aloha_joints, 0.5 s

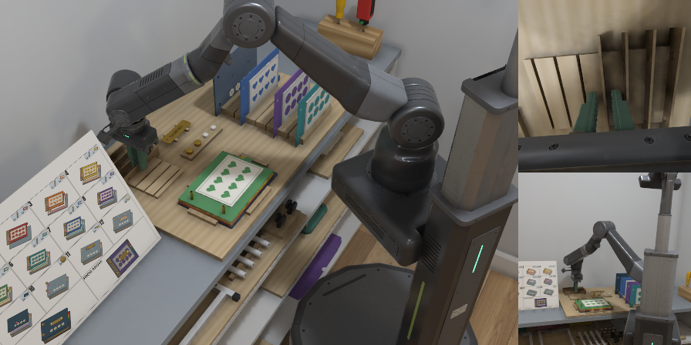R joints -61 62 59 0 59 -58, 426 528 847, 0 0 -100, 87 49 0, 17. Torso joints 474. Base. Camera -764 841 1961, 63 -35 -69, -49 -87 -1
[-1.067, 1.078, 1.037, -0.003, 1.027, -1.016, 0.16, 0.474, 0.000, 0.000, 0.000]

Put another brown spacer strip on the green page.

[-1.065, 1.085, 1.036, -0.003, 1.024, -1.017, 0.00, 0.474, 0.000, 0.000, 0.000]
